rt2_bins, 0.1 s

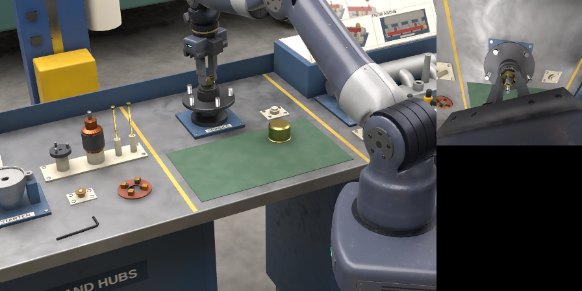R 506 -463 125, 0 0 -100, -56 -83 0, 26. Base. Camera 181 1178 910, 16 -85 -51, -99 -16 -4

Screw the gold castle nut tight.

0 128 128 128 128 128 149 171 128 128 128
